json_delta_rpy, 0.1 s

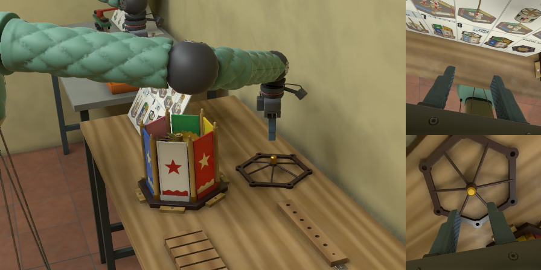R 902 -161 131, -1 0 -100, -42 -91 0, 38. L 607 225 272, 0 0 -100, 0 -100 0, 50. Base. Camera 193 -1670 920, 28 86 -43, 94 -33 -4

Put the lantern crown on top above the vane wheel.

{"right": {"position": {"x": 1.4, "y": -0.5, "z": -10.4}}}
